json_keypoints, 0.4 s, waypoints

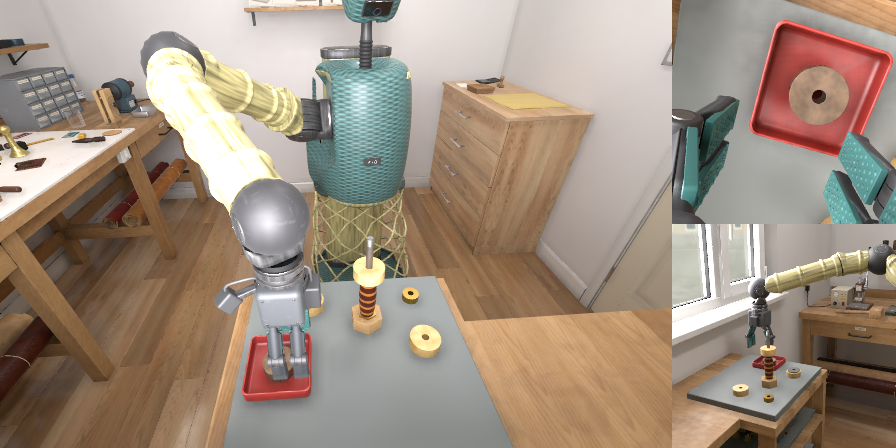R 890 -283 124, 2 0 -100, -100 8 -2, 73. Camera 1195 -247 549, -82 10 -56, 13 99 -2
{"arm": {"points": [887.9, -283.6, 243.9, 936.2, -286.8, 124.7, 843.6, -279.5, 123.2]}}

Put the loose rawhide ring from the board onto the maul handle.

{"arm": {"points": [937.9, -202.5, 245.9, 986.0, -204.9, 126.6, 893.3, -198.7, 125.3]}}
